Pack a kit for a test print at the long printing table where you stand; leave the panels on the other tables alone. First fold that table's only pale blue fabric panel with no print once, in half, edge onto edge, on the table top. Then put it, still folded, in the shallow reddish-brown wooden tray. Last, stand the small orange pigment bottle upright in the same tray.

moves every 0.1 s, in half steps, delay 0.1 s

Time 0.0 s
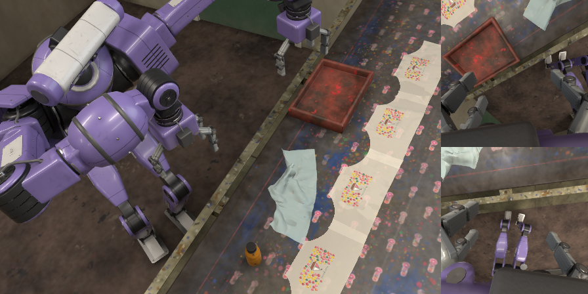C551 R444705405500600500422500438128e375657358 L523707483500600500421500438128e478668551

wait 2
L500502500
L500504498
L500504496
L500506496500498502500
L498510496e504508498
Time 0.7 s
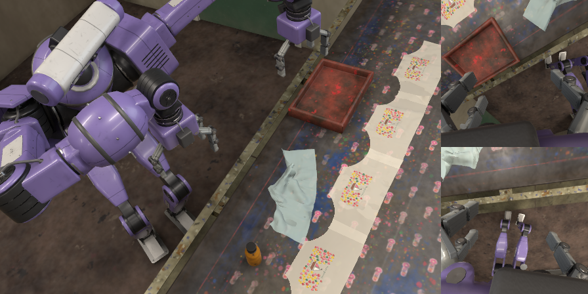C551 R444705405500600500422500438128e375657358 L523708483500600500421500438128e479668551

L498512494498498502500e504514500
L497512492e506512498
L497514490498498502500e506508496
L497514488e506510496
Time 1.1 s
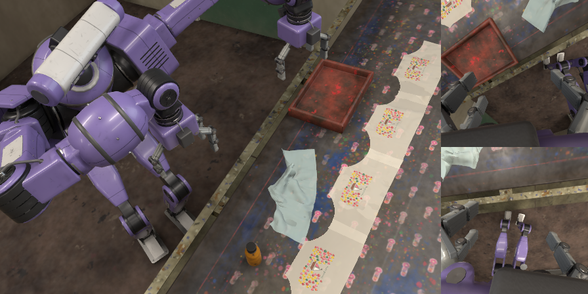C551 R444705405500600500422500438128e375657358 L523710482498600499422498437128e479670551

L497516488500498502500e507512493
L497518486500498502500e507512493
L497520484498496502500e507512493
L496520482498496502500e509514491
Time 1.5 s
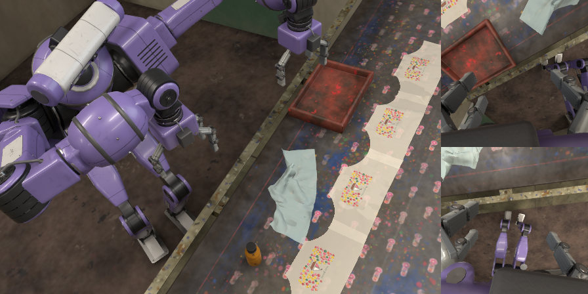C551 R444705405500600500422500438128e375657358 L522714479497600499424497436128e481672549

L494518480498498502500e509514491
L494520480500498502500e509510489
L494520480500496502500e509512489
L494520478500496502500e511514487
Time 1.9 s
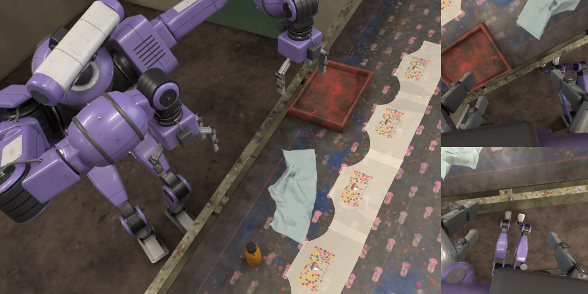C551 R444705405500600500422500438128e375657358 L521718475495600498425495434128e483675547

L494520476500496502500e513512483
L494518474500496502500e511510485
L494518474500496502500e509508487
L492518475e511506483
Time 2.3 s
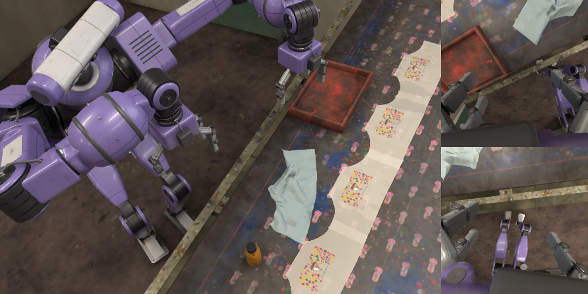C551 R444705405500600500422500438128e375657358 L520723469494600499427494431128e485678544

L492516475500496500500e509504485
L494514474500496500500e511508483
L496512476500494500500e511508483
L496510476500494500500e509500483
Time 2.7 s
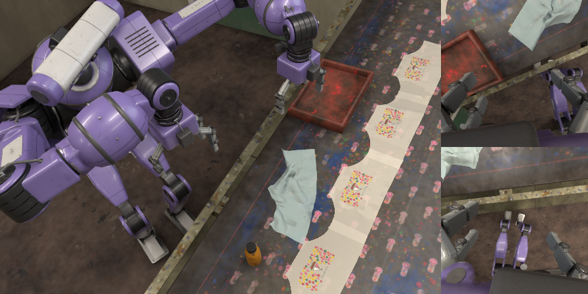C551 R444705405500600500422500438128e375657358 L518727464493600499430494429128e488679540

L494510476502494500500e509500483
L496510478502494498500e507498485
L498508478502494498500e507498485
L496506482502494498500e507494483
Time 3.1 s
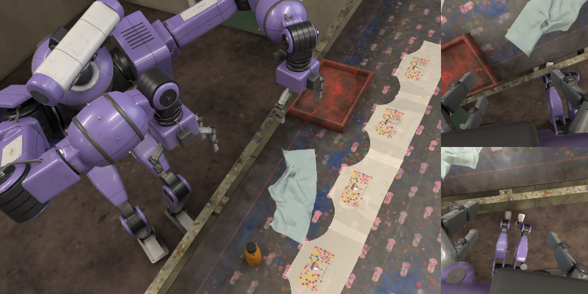C551 R444705405500600500422500438128e375657358 L517729459494600500433496426128e490678536

L498502482502494498500e505494488
L499504484502492498500e505496488
L501502486502490496500e505496488
L501500488502490496500e503492490
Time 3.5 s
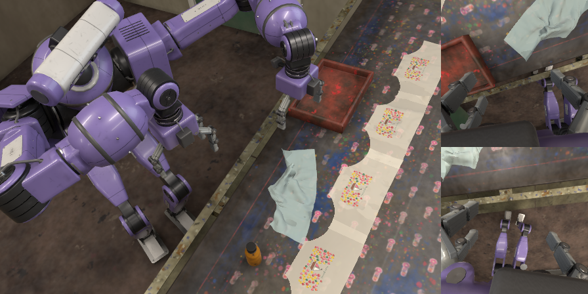C551 R444705405500600500422500438128e375657358 L517730455495600502437498422128e491676533

L501500490500490498500e501488492
L501500492500490498500e499486494
L503498494502490496500e499486494
L504498496502490496500
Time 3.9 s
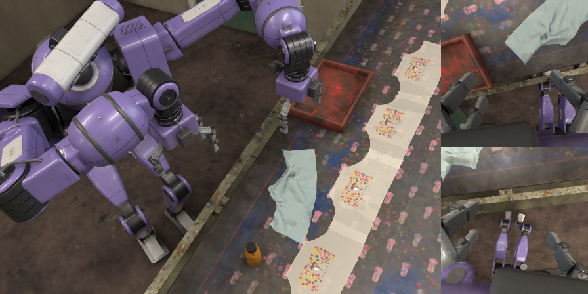C551 R444705405500600500422500438128e375657358 L517730453498600502443501418128e491674531

L504498498500490498500e498488498
L504498500500490498500
L504496502500488496500e496484498
L504498504500488498500
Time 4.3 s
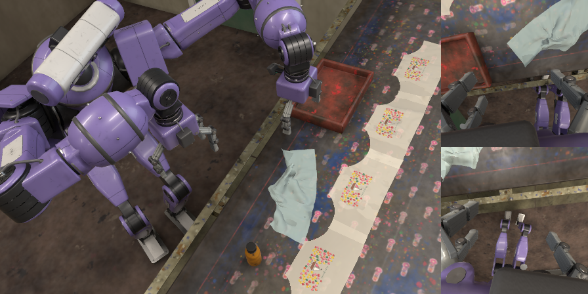C551 R444705405500600500422500438128e375657358 L518729452500600503450502413128e491672530

L504496502500488498500
L502500504500488498500
L502500504500490498500
L502500506500490500500
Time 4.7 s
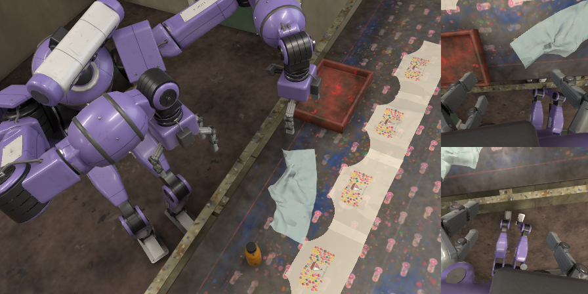C551 R444705405500600500422500438128e375657358 L519729453501600503459503409128e490670530

L502500506498490500500
L502500506498490500500
L501500506498490500500
L500502504498492500500
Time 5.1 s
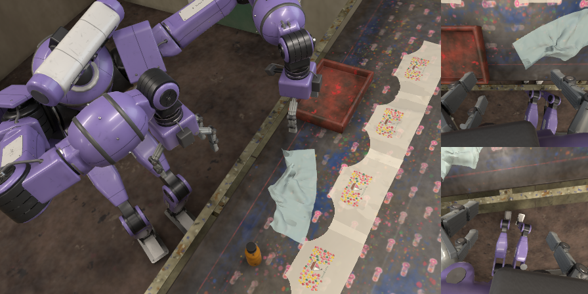C551 R444705405500600500422500438128e375657358 L519729454501600502466503406128e489668532

L500502504500492500500e501500506
L498502504500492500500e501502506
L498500502498492500500e502502506
L498502504498492500500e499502506
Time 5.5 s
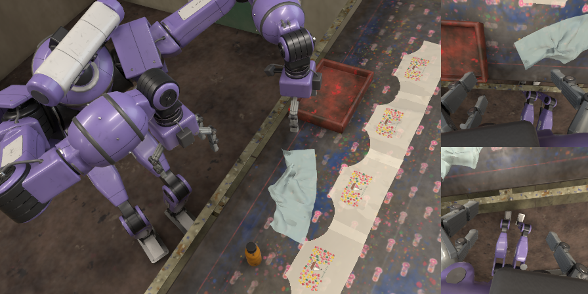C551 R444705405500600500422500438128e375657358 L519729455501600501472502404128e489668533

L498504504500494502500
L500504504500496502500
L500502502500496500500
L498500502498496500500
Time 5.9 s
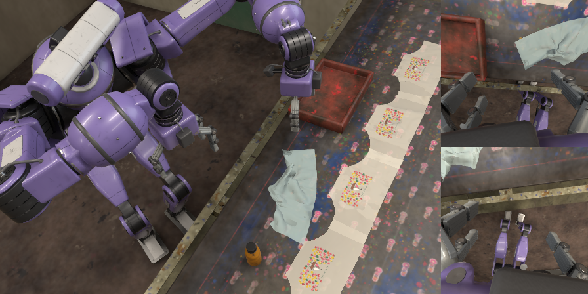C551 R444705405500600500422500438128e375657358 L519730456500600501476501403128e488668534

L498500502498496500500
L500502502
L500502500500498500500
hold
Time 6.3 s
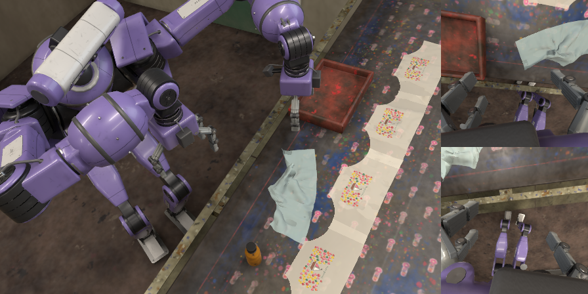C551 R444705405500600500422500438128e375657358 L519730456500600500479500402128e488668534

L500500500
hold
hold
L501512492500498500460
L500524482498494500460
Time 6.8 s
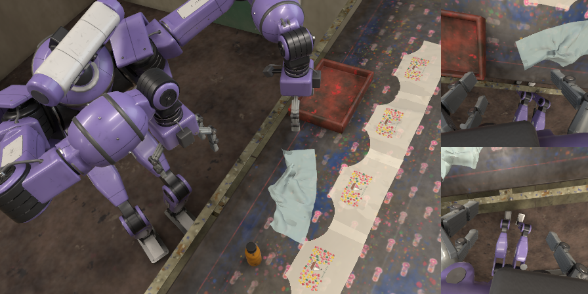C551 R444705405500600500422500438128e375657358 L519731456500600500480500402128e488668534

L499538470496492502460
L499546464496492502460
L499550462496490500460
L497552464496490500460
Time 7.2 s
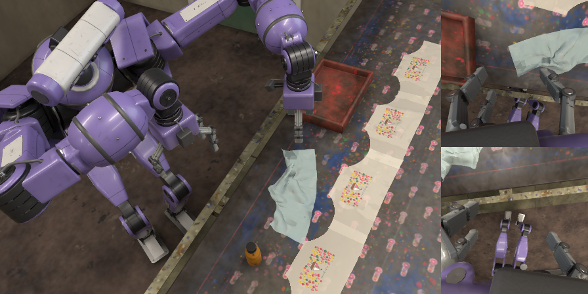C551 R444705405500600500422500438128e375657358 L519739449499600498486498401088e491670530

L498550472496492500460
L500550480496494500460
L499550486498496500460
L499548494500498498460
